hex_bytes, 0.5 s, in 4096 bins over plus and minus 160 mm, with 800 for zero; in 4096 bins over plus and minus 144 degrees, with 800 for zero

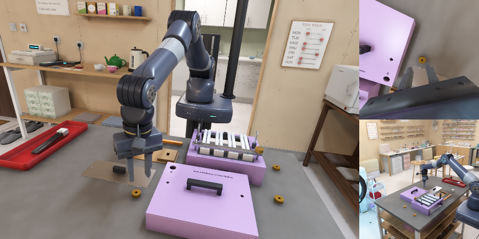R -85 346 435, 1 100 1, -88 1 -48, 34. Base. Camera 1290, 2 39 92, 100 -6 0

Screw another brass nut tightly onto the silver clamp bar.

7E186E8517FE7FE7C2B0B800800800
